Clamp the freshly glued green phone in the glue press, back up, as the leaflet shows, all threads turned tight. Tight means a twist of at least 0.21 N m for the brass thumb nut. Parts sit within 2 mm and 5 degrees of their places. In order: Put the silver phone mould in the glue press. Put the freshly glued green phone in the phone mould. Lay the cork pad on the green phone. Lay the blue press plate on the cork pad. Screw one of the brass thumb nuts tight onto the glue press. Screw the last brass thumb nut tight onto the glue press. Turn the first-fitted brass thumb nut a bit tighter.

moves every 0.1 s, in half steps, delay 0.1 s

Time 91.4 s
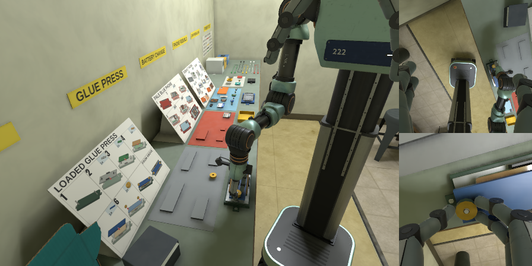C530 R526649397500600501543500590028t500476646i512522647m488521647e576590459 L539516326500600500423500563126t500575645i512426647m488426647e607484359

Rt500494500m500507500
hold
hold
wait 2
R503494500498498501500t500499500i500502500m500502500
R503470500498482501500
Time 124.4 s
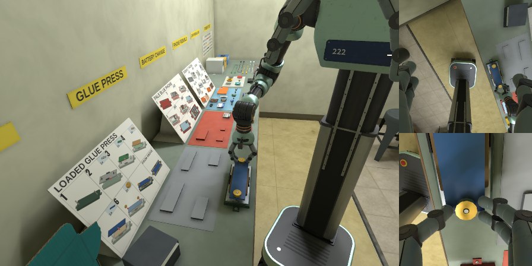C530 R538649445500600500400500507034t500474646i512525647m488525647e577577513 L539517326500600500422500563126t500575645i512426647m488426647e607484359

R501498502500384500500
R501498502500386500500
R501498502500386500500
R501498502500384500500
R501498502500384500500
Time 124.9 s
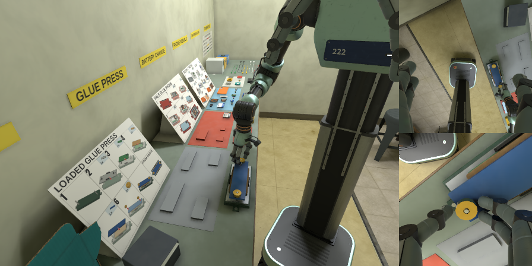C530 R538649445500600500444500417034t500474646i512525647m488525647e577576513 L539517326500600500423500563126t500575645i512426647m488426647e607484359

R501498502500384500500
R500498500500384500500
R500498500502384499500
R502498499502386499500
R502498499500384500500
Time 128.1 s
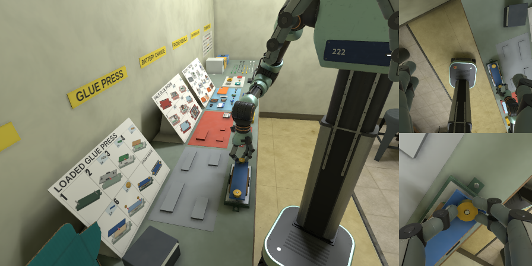C530 R537649445500600500594500535020t500482645i512517646m488519646e577576513 L539517326500600500423500563126t500575645i512426647m488426647e607484359

R503496500500564500500t500521491i500486495m500482494
R502498499500564500500
R503498500500562500500t500519492i500487496m500483494
R503496500500562500500t500520491i500486495
R503498500498562501500t500522489i500484494m500481492
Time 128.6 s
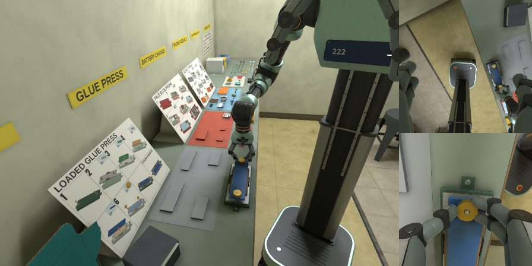C530 R537649445500600500598500479020t500482645i512517646m488519647e576576513 L539517326500600500423500563126t500575645i512426647m488426647e607484359

R502498499500562503500t500525488i500483493m500479491
R502496499501564502500i500483493m500478491
R502496499500560500500t500525488
R499498498500546500500m500477491
R499498498498532501500
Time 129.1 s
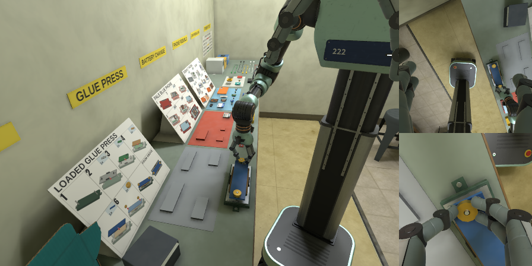C530 R538649446500600500575500434018t500483645i512515646m488520647e576576513 L539517326500600500422500563126t500575645i512426647m488426647e607484359

R500496497498524501500
R502498499500490500500
hold
hold
hold
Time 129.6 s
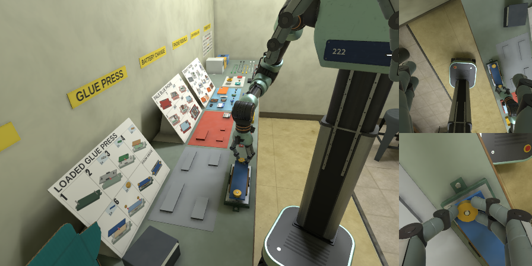C530 R538649446501600500574500433018t500482645i512515646m488519647e576576513 L539517326500600500423500563126t500575645i512426647m488426647e607484359

hold
Rt500513495i500492497m500488496
Rt500499500i500499500m500499500
Rt500499500i500501500m500501500
Rt500498500i500503500m500502500
R500498500t500497500i500504500m500503500
Rm500503500
Ri500502500
Rm500501500
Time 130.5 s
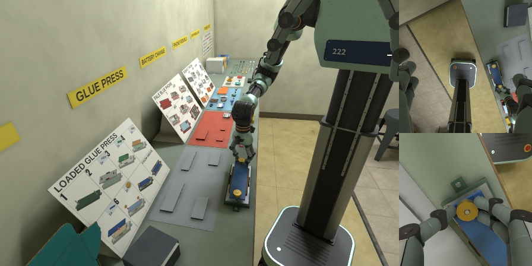C530 R537649446501600500574500433027t500478645i512520646m488524647e576576513 L539517326500600500422500563126t500575645i512426647m488426647e607484359

R504498502500516500500t500497500i500504500m500501500
R504498502500542500500
R503498500501562502500
R503498500501570502500i500502500
R504498499500558500500t500499500
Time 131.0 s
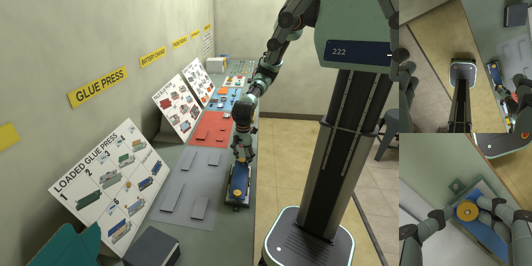C530 R537649446500600501543500410033t500475645i512524646m488525647e576576513 L539517326500600500423500563126t500575645i512426647m488426647e607484359

R503498500500528500500
hold
hold
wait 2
R502496499t500504500i500497500m500494499
Rt500511500i500489500
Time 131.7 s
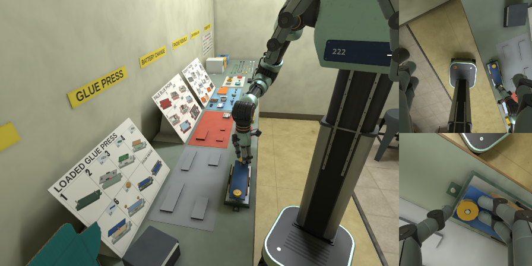C530 R537649446500600501531500405032t500475645i512524646m488524647e576576513 L539517326500600500423500563126t500575645i512426647m488426647e607484359

Rm500494499
Rt500505500i500496500m500495500
Rt500506498i500496499m500496499
Rt500517493i500488495m500489496
R503500500500496500500t500526487i500480492m500481492
R502500499500480500500i500480492
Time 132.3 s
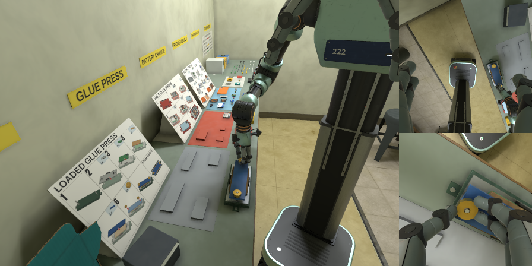C530 R537649446500600501532500405021t500481646i512519647m488519646e576576513 L539517326500600500423500563126t500575645i512426647m488426647e607484359

R502498499500464500500t500526488i500480492m500481493
R502498499500454500500t500526487i500479492m500481493
R503498500500452500500i500478491
R504498502500452500500m500484494
R505498504500448500500
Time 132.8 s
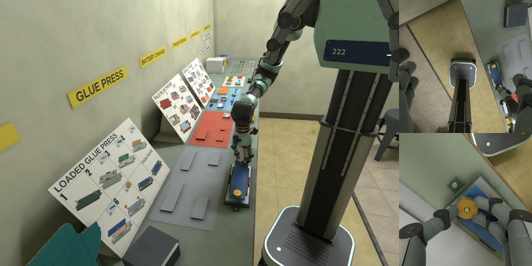C530 R537649445500600500562500421018t500483645i512520647m488515646e576576513 L539517325500600500423500563126t500575645i512426647m488426647e607484359

R505498504500426500500t500524488m500486495
R504498502500404500500
R504498502500392500500
R504498502500392500500
R504498502500390500500
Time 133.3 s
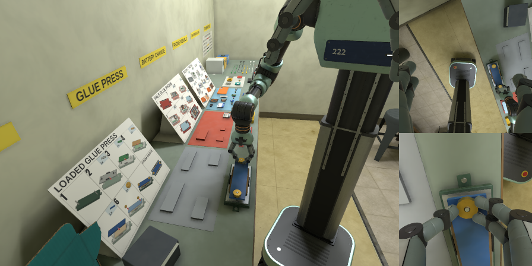C530 R537649444501600500599499486018t500483645i512520647m488516646e576576513 L539517325500600500422500563126t500575645i512426647m488426647e607484359

R502498503500390500500
R502498503500390500500t500523489i500478491m500486494
R502498503501396502500
R501498504501434502500
hold
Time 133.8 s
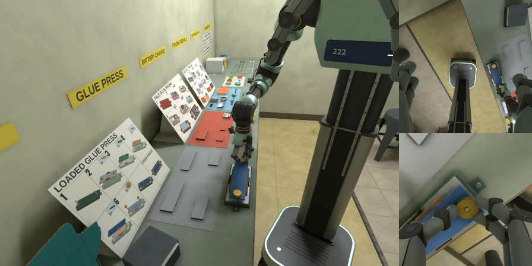C530 R538649444501600500568499574018t500483645i512519647m488516646e577577512 L539517326500600500423500563126t500575645i512426647m488426647e607484359

hold
hold
R498498504501524502500
R498498504501550502500
R499498506501562502500
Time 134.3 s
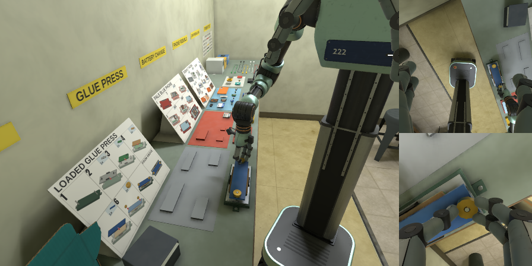C530 R538649444501600500574499567018t500483645i512519647m488516646e577577512 L539517326500600500423500563126t500575645i512426647m488426647e607484359

R499498506501564502500
R499498506501564502500
R499498506500564500500
R500498507500564500500
R500498507501564502500
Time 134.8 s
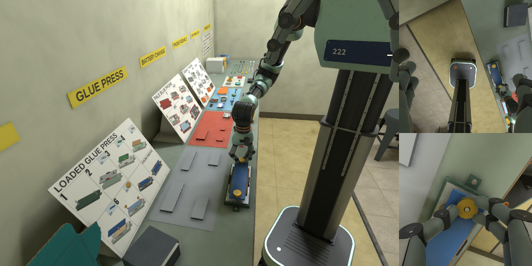C530 R537649444501600500599499517018t500483645i512519647m488516646e576577512 L539517326500600500422500563126t500575645i512426647m488426647e607484359

R502498506501564502500
R502498506501564502500
R502498506501564502500
R505498506500564500500
R505498506500566500500
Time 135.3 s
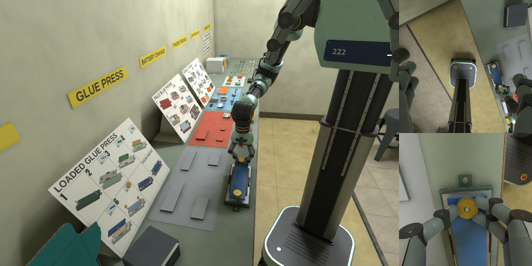C530 R537649445500600500590500456018t500483645i512519647m488516646e576576513 L539517326500600500422500563126t500575645i512426647m488426647e607484359

R505498506502564499500
R506498505503564500500
R506498505501562502500
R506498505501564502500
R507498502500564500500
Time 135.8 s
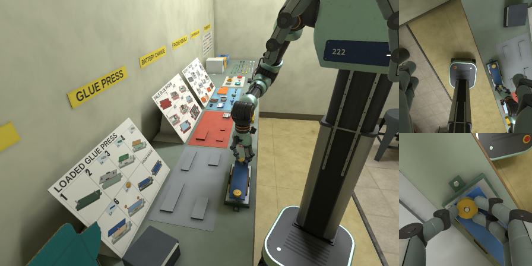C530 R537649445500600500552500415018t500483645i512519647m488516646e576576513 L539517326500600500423500563126t500575645i512426647m488426647e607484359

R507498502502564499500i500477490
R507498502500564500500
R507498502500566500500
R508498501500564500500
R507498500502564499500
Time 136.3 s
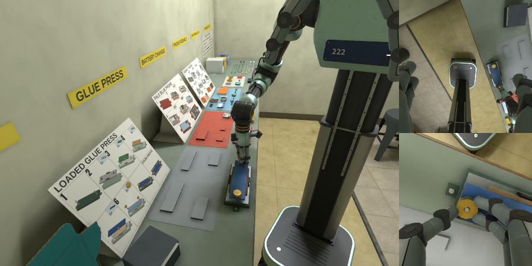C530 R537649446500600500499500400018t500482645i512519646m488516646e576576513 L539517326500600500423500563126t500575645i512426647m488426647e607484359

R507498500501564502500
R507498500501564502500
R507498500500566500500
R506498498500564500500
R508498497500564500500
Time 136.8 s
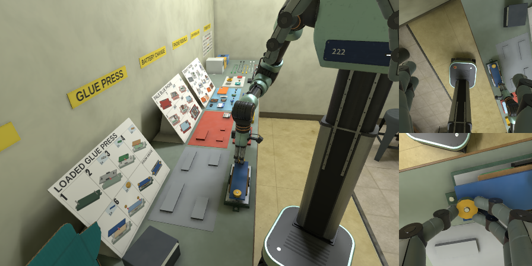C530 R537649446500600500449501414018t500482645i512519646m488516646e576576513 L539517326500600500423500563126t500575645i512426647m488426647e607484359

R508498497500564500500
R505498496500564500500
R505498496500564500500
R505498496500564500500
R504498495500564500500
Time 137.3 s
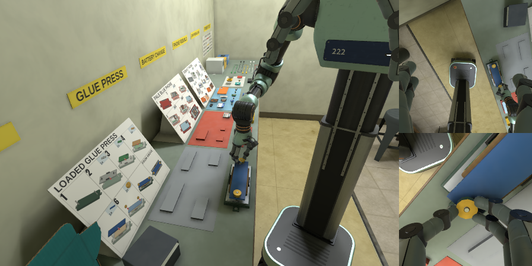C530 R538649446501600501411501455018t500482645i512519646m488516646e577576513 L539517326500600500423500563126t500575645i512426647m488426647e607484359

R504498495500564500500
R504498495498564501500
R504496495500564503500t500525488i500477490m500485494
R501496494501564502500
R501498494500564500500
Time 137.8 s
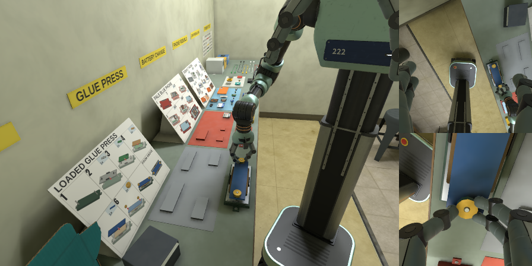C530 R538649446500600501400500509018t500482645i512519646m488516646e577577513 L539517326500600500422500563126t500575645i512426647m488426647e607484359

R501498494498564501500
R499498496498564501500
R499498496500564500500
R498498494501564502500
R498498494501564502500
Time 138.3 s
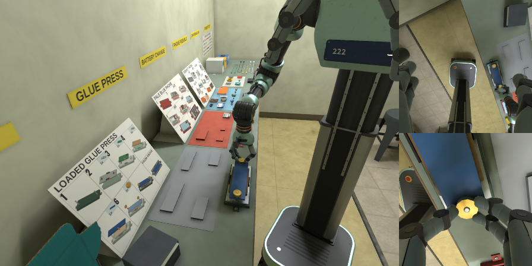C530 R538649445501600501421500561018t500482645i512519646m488516646e577577512 L540517326500600500422500563126t500575645i512426647m488426647e607484359

R498496497500562503500
R498498497498550501500
R496498498498534501500
R496498498500526500500
R496498498501524502500
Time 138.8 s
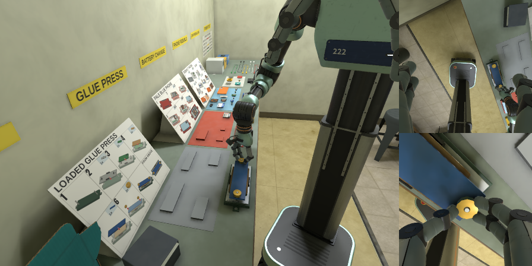C530 R538649445501600500452500588019t500482645i512519646m488517646e577577512 L540517326500600500422500563126t500575645i512426647m488426647e607484359

R503498500500492500500
hold
hold
hold
hold
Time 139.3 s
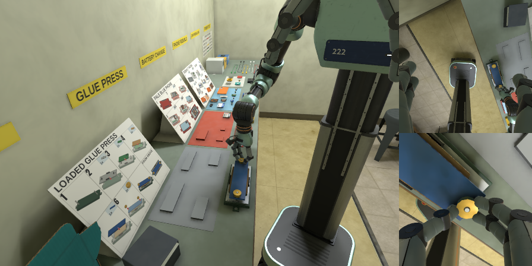C530 R538649445501600500450500587018t500483645i512519646m488516646e577577512 L539517326500600500423500563126t500575645i512426647m488426647e607484359

R500498500500536500500
R500498500500564500500
R500498500501550502500
R498498501501522502500
Ri500475489m500487495
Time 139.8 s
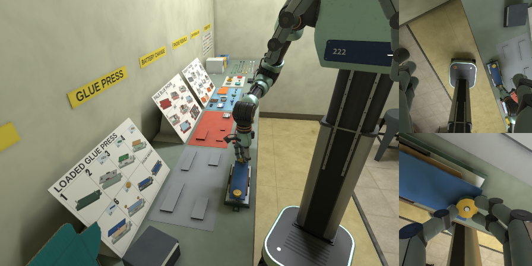C530 R539649445501600500479500598017t500483645i512519646m488514645e577577512 L540517326500600500422500563126t500575645i512426647m488426647e607484359

hold
R501498502500500500500
hold
hold
Rt500524489m500489496
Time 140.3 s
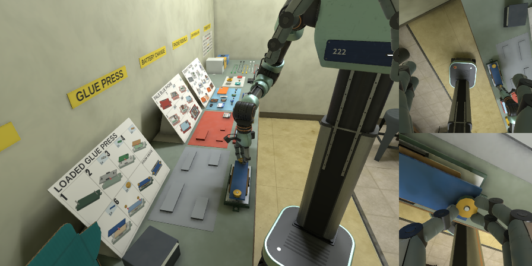C530 R539649445502600500478500598017t500483645i512519646m488514645e578577512 L539517326500600500423500563126t500575645i512426647m488426647e607484359

R503498500500500500500
hold
hold
hold
Rt500523489i500477490m500490496
R500498500t500511496i500488496m500495498
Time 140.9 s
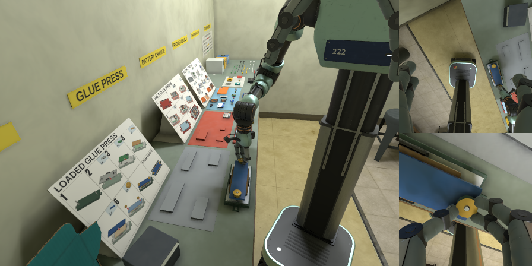C530 R539649445502600500477500597017t500483645i512519646m488514645e578577512 L539517326500600500423500563126t500575645i512426647m488426647e607484359

R498498501501504502500t500499500i500500501m500501500
R498498501500506503500t500498500i500501500m500501500
Rt500498500i500503500m500502500
R497498500500502500500t500497500i500503500m500504500
Rt500492500i500509500m500511501
Rt500490500i500507500m500514501
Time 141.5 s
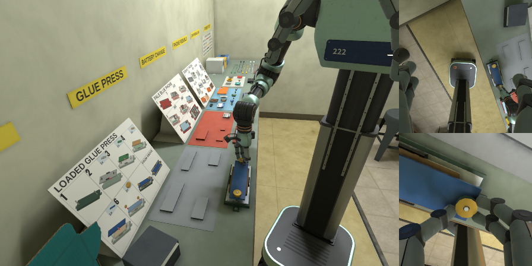C530 R538649445501600500480500598026t500478646i512523647m488518646e577577512 L539517326500600500423500563126t500575645i512426647m488426647e607484359

Rt500493500i500504500
Rt500498500m500504500
hold
hold
hold
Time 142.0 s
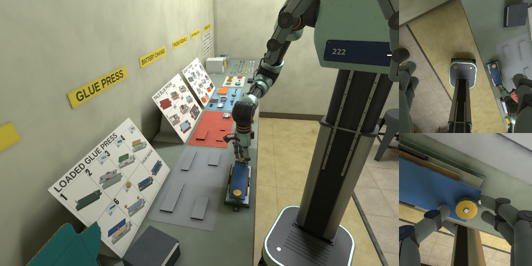C530 R538649445501600500480500598042t500470646i512529647m488529646e577577512 L539517326500600500422500563126t500575645i512426647m488426647e607484359

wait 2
R503482500500492500500
R503458500500482500500
R499446488498462501500
R495450469498440501500
R490466453500426500500
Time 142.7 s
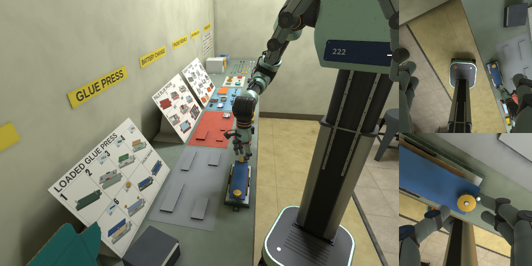C530 R537640442500600500454500589042t500470646i512529647m488529646e573576513 L539516326500600500422500563126t500575645i512426647m488426647e607484359

R487486442500422500500
R485496436500420500500
R487498438500420500500
R487498438500420500500
R487498438498418501500
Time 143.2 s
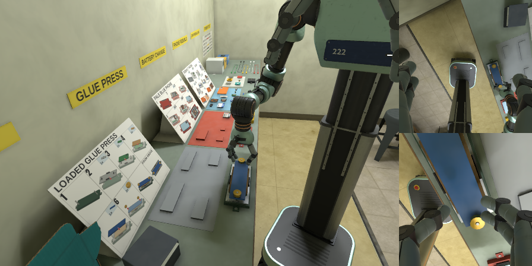C530 R534639428501600500410501544042t500470646i512529647m488529646e577587492 L539517325500600500422500563126t500575645i512426647m488426647e607484359

R487498438498418501500
R487500438498420501500
R485500436501418502500
R485498436501418502500
R485498436500418500500
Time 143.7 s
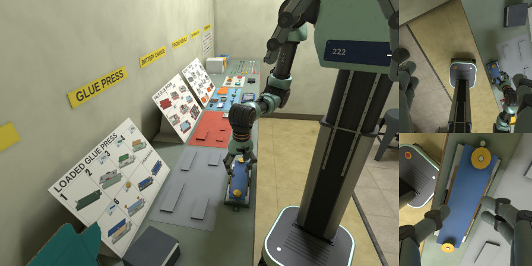C530 R529639409500600501407500465042t500470646i512529647m488529646e578590471 L539517326500600500423500563126t500575645i512426647m488426647e607484359

R486500441498420501500
R489512451498434501500
R494532468498450501500
R498544484500470500500
R501544494500486500500
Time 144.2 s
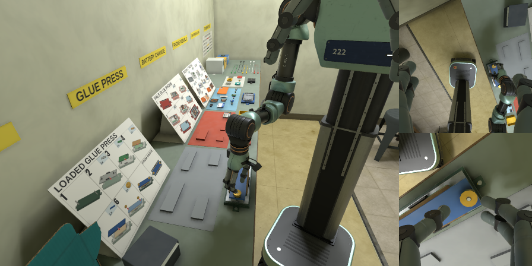C530 R526644398500600500436500423042t500470646i512529647m488529646e576590460 L539517325500600500422500563126t500575645i512426647m488426647e607484359

R502530499498494501500
hold
hold
R504498502
hold
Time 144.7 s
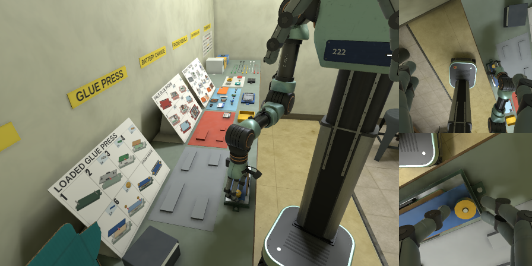C530 R526649398500600500439499421042t500470646i512529647m488529646e576590460 L539516326500600500423500563126t500575645i512426647m488426647e607484359

hold
R504500502t500501500i500499500
Rt500509500i500491500m500491500
Rt500512500i500488500m500488500
Rt500512500i500488500m500488500
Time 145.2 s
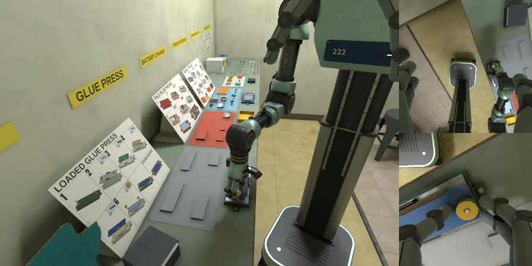C530 R526650398500600500439499421028t500478646i512522647m488522647e577590460 L539517326500600500423500563126t500575645i512426647m488426647e607484359

Rt500504499i500497499m500497499
Rt500512495i500490496m500492497
R503498500t500522489i500483492m500484493
R503498500500516500500t500526487i500479491m500480492
R503496500500540500500t500527486i500478491m500479492
R502496499500556500500
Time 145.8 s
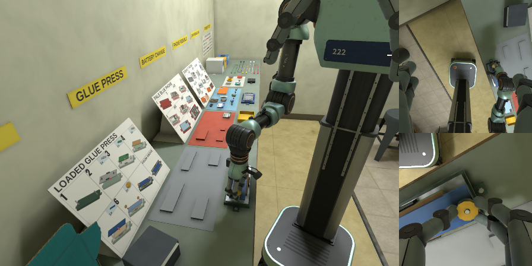C530 R526650398500600500433500426019t500483645i512518646m488518646e577590460 L539517326500600500422500563126t500575645i512426647m488426647e607484359

R502496499500562500500i500478491
R502496499500564500500
R502496499500562500500
R502496499500562500500
R502496499500562500500
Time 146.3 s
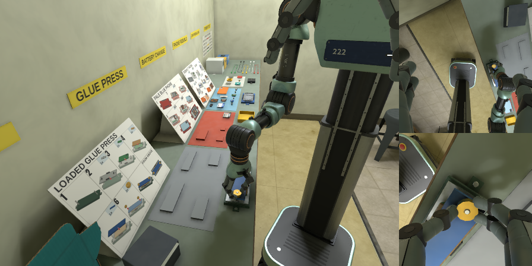C530 R526650398500600500403500478018t500482645i512517646m488517646e577590460 L539516326500600500423500563126t500575645i512426647m488426647e607484359

R502496499498552501500
R501496502500536503500
R501496502500526500500
R501496502500522500500
R501496502500522500500
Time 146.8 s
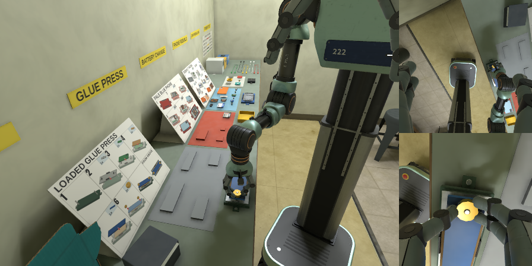C530 R526650397500600500400500509018t500482645i512517646m488518646e577590460 L539517325500600500422500563126t500575645i512426647m488426647e607484359

R501496502500522500500
R501496502500522500500
R501496502500522500500
R501496502500522500500
R501498502500494500500
